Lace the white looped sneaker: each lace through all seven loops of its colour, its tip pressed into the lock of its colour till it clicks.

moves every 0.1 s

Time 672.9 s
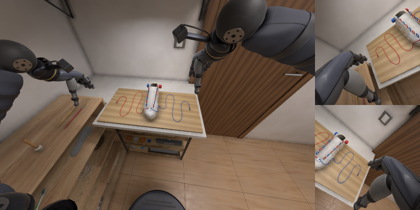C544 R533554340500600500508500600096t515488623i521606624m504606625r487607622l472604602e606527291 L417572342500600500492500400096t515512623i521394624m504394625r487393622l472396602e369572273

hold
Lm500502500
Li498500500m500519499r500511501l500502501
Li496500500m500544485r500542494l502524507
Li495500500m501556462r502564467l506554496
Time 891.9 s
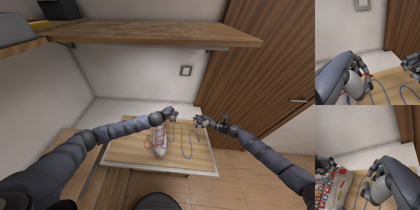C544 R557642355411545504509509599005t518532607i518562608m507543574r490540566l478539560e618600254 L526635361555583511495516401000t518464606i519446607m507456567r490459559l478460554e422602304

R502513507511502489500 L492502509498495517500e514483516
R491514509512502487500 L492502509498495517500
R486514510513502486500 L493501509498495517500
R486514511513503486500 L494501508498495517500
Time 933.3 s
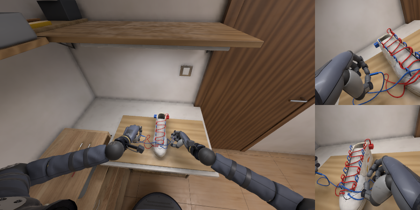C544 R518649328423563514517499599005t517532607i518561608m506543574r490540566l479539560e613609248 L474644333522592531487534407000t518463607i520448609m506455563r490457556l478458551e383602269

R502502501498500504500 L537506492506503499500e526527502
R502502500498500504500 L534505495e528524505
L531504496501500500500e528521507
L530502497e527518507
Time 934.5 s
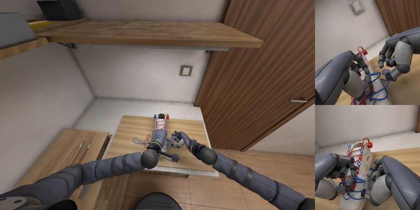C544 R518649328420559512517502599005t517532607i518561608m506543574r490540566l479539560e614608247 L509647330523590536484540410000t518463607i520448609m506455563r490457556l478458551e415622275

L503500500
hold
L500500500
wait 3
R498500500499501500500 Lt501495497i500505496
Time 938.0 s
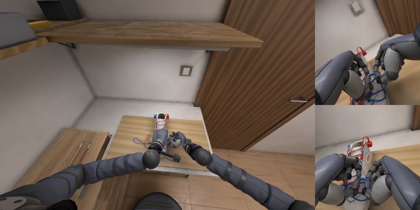C544 R515650329422561517525505597000t518536606i519553608m507544567r490541559l478541554e609613247 L510647330524590536484540410000t517465606i519445609m507456566r490458558l479459553e416623275

Lt500503500m500501505r500502503l500500503
Lt500501500i499495499m500500506r500501503l500501503
Lm500500505l500500503
L499499500m500500504r500500502l500500502
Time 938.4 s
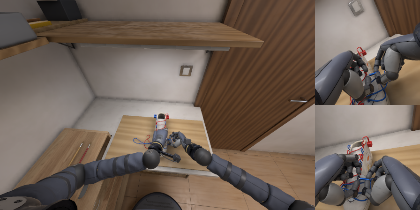C544 R515650329422561517525505597000t518536606i519553608m507544567r490541559l478541554e609613247 L510647330524590536484540410005t517468606i518439608m507456572r490459562l478460556e416623275

L497498500r500500502l500500502
R500501500 L493496500r500500502
R499504500500499501500 L490495501r500500502
R499508501501498503500 L489497504500501498500r500500502l501500501
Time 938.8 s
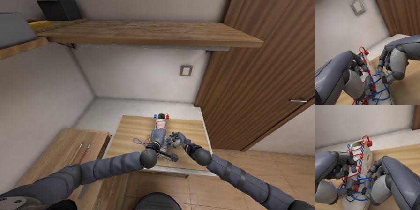C544 R514651329421560516523505597000t518536606i519553608m507544567r490541559l478541554e609613247 L507645330524590536484540410005t517468606i518439608m507457574r490459564l478460558e413622275

R500511501502497504500 L490501507500501496500e485493501
R501513501502497505500 L491507508500501495500l500501501
R500513502501497505500 L494510507500501495500r500501501l500501501
R499508504501498503500 L497512504
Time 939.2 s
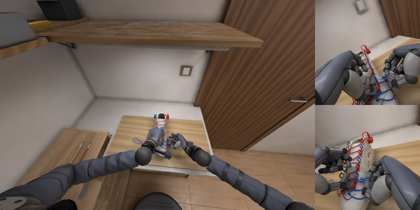C544 R514656329417554514519504598000t518536606i519553608m507544567r490541559l478541554e608614246 L504648333530588535486541410005t517468606i518439608m507457574r490460566l478461559e408620274

R499503506501499502500 L499513501
R499501505 L500510500
R499501504 L501506500
hold
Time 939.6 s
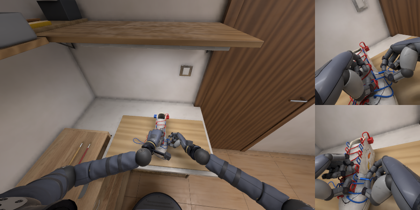C544 R514656331416553514518504598000t518536606i519553608m507544567r490541559l478541554e607614247 L505652333531588535486541410005t517468606i518439608m507457574r490460566l478461559e407620273

hold
R500499500
hold
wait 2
R500500500501500502500
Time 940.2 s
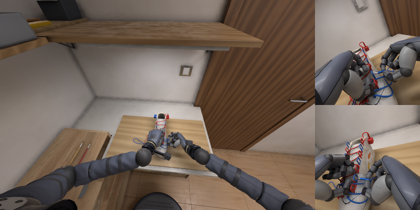C544 R514656331416553514518504598000t518536606i519553608m507544567r490541559l478541554e607614247 L505652333531588535486541410005t517468606i518439608m507457574r490460566l478461559e408620273

R499500500501500504500
R498499500501500505500
R496498500501500504500
R494498500 L501500500
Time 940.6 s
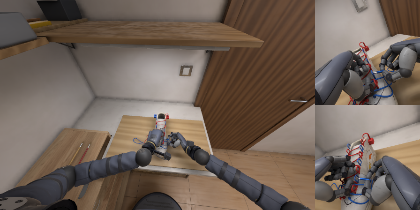C544 R513656332413548514518504598000t518536606i519553608m507544567r490541559l478541554e606616246 L505652333531588535486541410005t517468606i518439608m507457574r490460566l478461559e408620273

R493498501500500501500
R493497501
R493497500
R494498500 L501501500
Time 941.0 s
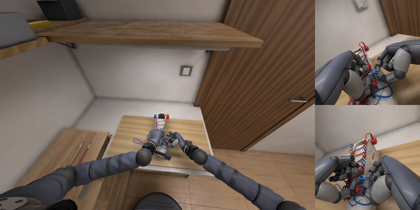C544 R510655332413547514518504598000t518536606i519553608m507544567r490541559l478541554e604617246 L505652333530588535486541410005t517468606i518439608m507457574r490460566l478461559e408621273

R496499500
hold
hold
R500499500
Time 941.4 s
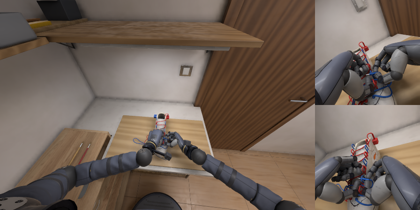C544 R509654332413547514518504598000t518536606i519553608m507544567r490541559l478541554e603618247 L505652333530588535486541410005t517468606i518439608m507457574r490460566l478461559e408621273

hold
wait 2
L500499500t500495500i500505500
L500498499
Li501505500
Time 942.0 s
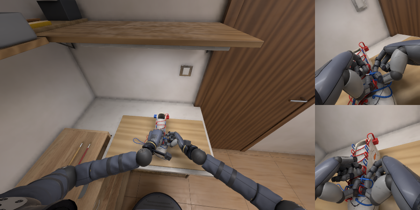C544 R509654332413547514518504598000t518536606i519553608m507544567r490541559l478541554e603618247 L505652333531588535486541410000t517464606i518442608m507457574r490460566l478461559e408621273

Li501505500
Li501505500
Lt500503500i500505500
Lt500502500i500501500
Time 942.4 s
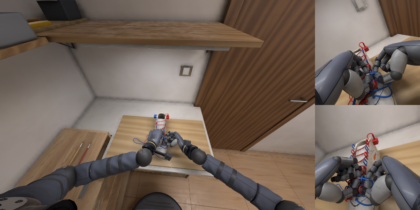C544 R509654332413547514518504598000t517536606i519553608m507544567r490541559l478541554e603618247 L505652333531588535486541410000t517464606i519447608m507457574r490460566l478461559e408621273

Lt500498499i500503498m500500499r500500499l501500499
Lt501496498i501503498m500500497r500500497l501500497
hold
Lm500500497r500500497
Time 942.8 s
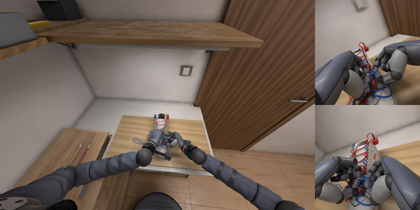C544 R509654332413547514518504598000t517536606i519553608m507544567r490541559l478541554e604618247 L505652333531588535486541410000t518463606i519448608m507457572r490460563l479461557e408621273

Lt500497499m500500497r500500497l500500498
Lm500500497
Lt500499499i500500499m500500499r500500499
Lt500502500i499495500m500500503r500500502l500500502
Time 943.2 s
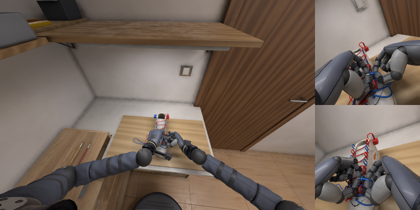C544 R509654332413547514518504598000t517536606i519553608m507544567r490541559l478541554e603618247 L505652333530588535486541410000t518463606i520448608m507457569r490460561l479461555e408621273

Lt500504501i499491500m500500505r500499504l500500504
Lt500504501i499491500m499500505
Li499495500r500500502
Lr500500502
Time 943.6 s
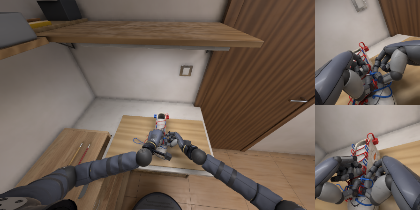C544 R509654332413547514518504598000t517536606i519553608m507544567r490541559l478541554e603618247 L505652333531588535486541410005t518467607i518438608m506457574r490460565l478461559e408621273

hold
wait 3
L501499500
L501498499
hold
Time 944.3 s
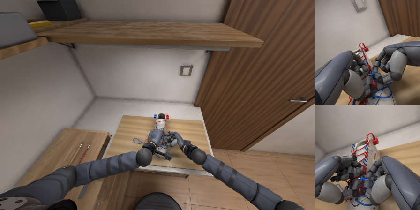C544 R509654332413547514518504598000t517536606i519553608m507544567r490541559l478541554e603618247 L505651333531588535486541410005t518467607i518438608m506457574r490460566l479461559e408621273

hold
hold
Lt500495500i501505500
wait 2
Li500505500
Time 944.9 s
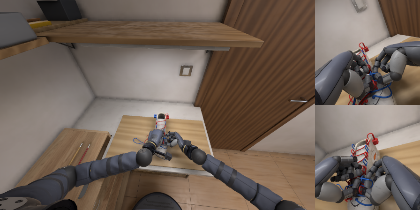C544 R509654332413547514518504598000t517536606i519553608m507544567r490541559l478541554e603618247 L505651333531588535486541410000t518463607i519443608m506457574r490460566l479461559e408621273

Li500505500
Lt500504500i500505500
Lt500502499i500501499
Lt500500498i500501498m500500498r500500498l500500499
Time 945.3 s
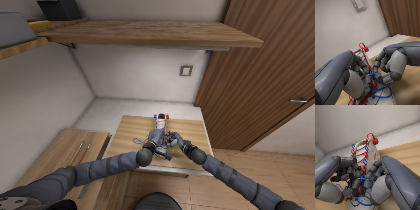C544 R509654332413547514518504598000t517536606i519553608m507544567r490541559l478541554e603618247 L505651333531588535486541410000t518465607i519447608m506457574r490460566l479461559e408621273

Lt500497499i500502499m501500497r500500497l500500497
hold
Lt500496501i500502501m500500502r500500501l501500501
Lt500499500i500500499m500500502
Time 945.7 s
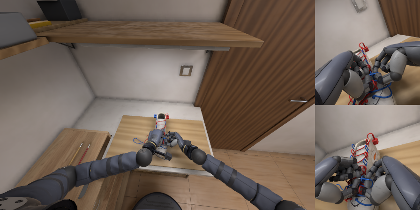C544 R509654332413547514518504598000t517536606i519553608m507544567r490541559l478541554e604618247 L505651333530588535486541410000t517463606i519448608m507457572r490460564l478461557e408621273

Lt500498498i500502498m500499499r500500499l501500500
Lm500500497r500500497l500500498
Rt500500499i500502500m500499503r500500502l501499502 Lt501497499i501504499m500500497
Rt500497500i499506500m500499504r500500504l500499504 Lm500500497r500500497l500500498
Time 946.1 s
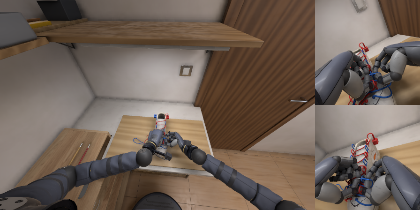C544 R509654332413547514518504598000t517536606i519554608m507544567r490541560l479541554e604618247 L505651333531588535486541410000t517463605i519448607m507457571r490460563l479461557e408621273

Rt500496501i499507500m500500503 Lm500500497l500499498
Ri499506500m500500502r499501503l500500503 Lm500500497r500499498
Rm500500502r500500502 Lm500499498r499499498l500499498
R500499500l500500502
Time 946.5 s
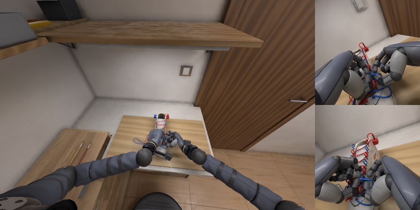C544 R509654332413547514518504598005t517533607i518561608m507544571r490542564l478540558e603618247 L505651333531588535486541410000t518462606i520448608m507456567r490459560l479460555e408621273

R501498500m500500502r500499501
R503495500m500500502r500499501 L498499501498499500500
R505491499m500500502l501499501 L494497501495498500500
R504487499501500498500r500499501 L490496501493497501500
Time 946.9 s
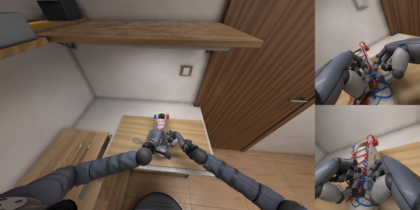C544 R510652332413547514518504598005t517532607i518562608m507543573r490540565l478539560e605616247 L504651333530590533487538408000t518462606i520448608m507456567r490459559l478459554e408620273

R501484501503500494500e508492507 L488495501492497501500
R498481502505500489500e505492512 L487494502492497501500
R496480504506500485500e502494514 L487493502493497500500
R494481504506500483500 L488492503494498497500
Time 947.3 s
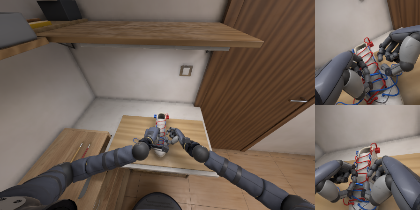C544 R510645333421558518518495598005t517532607i518562608m507543574r490540566l479539560e607614251 L499649333528593524491527404000t518462606i520448608m507456567r490459559l478459554e405618275

R493483504507500482500 L492491504495499493500
R494487503507500482500 L496490505494500488500e485490501
R495492503507500483500 L498491505493500484500e484490500
R495496503506501484500 L499493506492500483500
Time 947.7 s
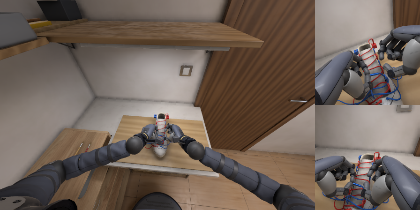C544 R508640335438574525515480597005t517532607i518562608m507543574r490540566l479539560e604614257 L497644335543589516496520402000t518462606i520448608m507456567r490459559l478459554e399614275

R495499503506501485500 L499497505492500482500
R495499503506500485500 L498498505492500482500
R494499502506500484500 L498500504492500482500
R494499502506500484500 L499501504492500482500
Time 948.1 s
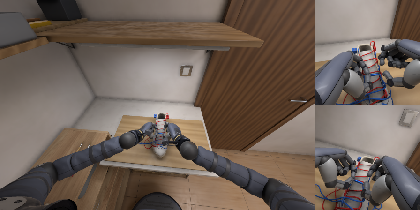C544 R507640336456584532510469595005t517532607i518562608m507543574r490540566l479539560e598616262 L498643336564576506499508400000t518462606i520448608m507456567r490459559l478459554e394612273

R495499503506500485500 L499502504492500482500
R496499503506501486500e488501512 L500501504493500484500
R496499502505501489500 L500501503494500488500
R497500501503500493500 L500501502497500492500
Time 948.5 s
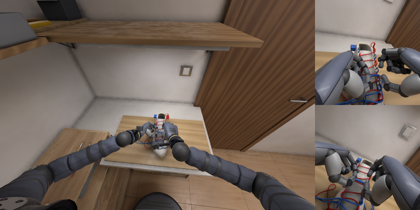C544 R506639337474588540503460591005t517532607i518562608m507543574r490540566l479539560e593617267 L498643338580560499500498400000t518462606i520448608m507456567r490459559l478459554e392611271

hold
hold
hold
hold
hold
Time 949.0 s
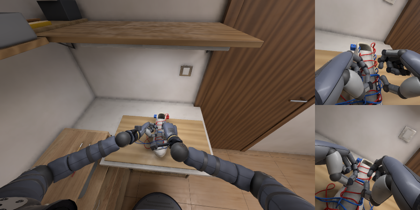C544 R505640338476588541502459591005t517532607i518562608m507543574r490540566l479539560e592617267 L498643338582557498500497400000t518462606i520448608m507456567r490459559l478459554e391611270

R500501500500500502500
R499503500500500504500
R498505501500501507500
R498506501500501510500
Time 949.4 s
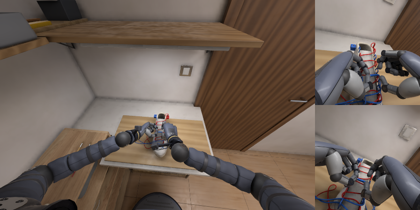C544 R505641338471587541505459591005t517532607i518562608m507543574r490540566l479539560e593618266 L498643338582557498500497400000t518462606i520448608m507456567r490459559l478459554e391611270

R498507501501501511500
R497507501501501511500
R498505501501501509500
R498503501500500506500
